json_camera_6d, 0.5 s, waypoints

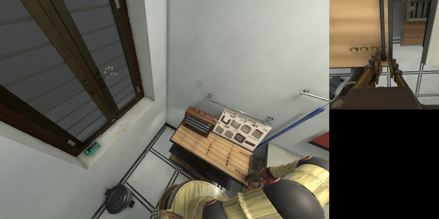R 720 603 936, 0 64 77, 84 42 -35, 21. Base. Camera 1158, 0 -64 -77
{"arm": {"position": [0.720, 0.603, 0.936], "rotation": [0.549, -0.642, 0.535, 0.836, 0.421, -0.353], "gripper": 0.021}, "base": [0.000, 0.000, 0.000]}

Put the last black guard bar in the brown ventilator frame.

{"arm": {"position": [0.719, 0.606, 0.940], "rotation": [0.549, -0.649, 0.527, 0.836, 0.420, -0.354], "gripper": 0.021}, "base": [0.000, 0.000, 0.000]}
